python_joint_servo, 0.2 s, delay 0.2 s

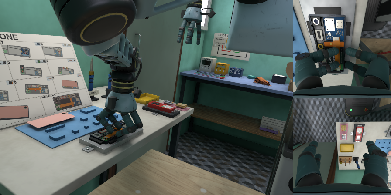R joints -9 126 16 130 122 -72 -47, 355 -270 1122, 0 0 -100, 0 100 0, 112, tips 19 -66 131, 19 66 131, -19 66 131, -19 -66 131. L joints 52 57 -89 119 -124 74 -112, 343 194 838, 0 0 -100, -100 -1 0, 12, tips 19 14 109, 19 -14 109, -19 -14 109, -19 14 109. Torso joints 775. Base. Camera -9 659 1119, 49 -83 -26, -84 -53 11
right.servo_j([-0.152, 2.200, 0.286, 2.273, 2.122, -1.251, -0.819])
right.gripper.move(0.112)
right.move_thumb(0.019, -0.066, 0.131)
right.move_index(0.019, 0.066, 0.131)
right.move_middle(-0.019, 0.066, 0.131)
right.move_ring(-0.019, -0.066, 0.131)
left.servo_j([0.915, 0.995, -1.560, 2.084, -2.164, 1.291, -1.962])
left.gripper.move(0.012)
left.move_thumb(0.019, 0.014, 0.109)
left.move_index(0.019, -0.014, 0.109)
left.move_middle(-0.019, -0.014, 0.109)
left.move_ring(-0.019, 0.014, 0.109)
torso.move(0.775)
base.move(0.000, 0.000, 0.000)

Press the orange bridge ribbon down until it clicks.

right.servo_j([-0.155, 2.202, 0.288, 2.271, 2.123, -1.250, -0.819])
left.servo_j([0.902, 0.981, -1.568, 2.053, -2.177, 1.270, -1.969])
left.gripper.move(0.013)
left.move_thumb(0.019, 0.015, 0.109)
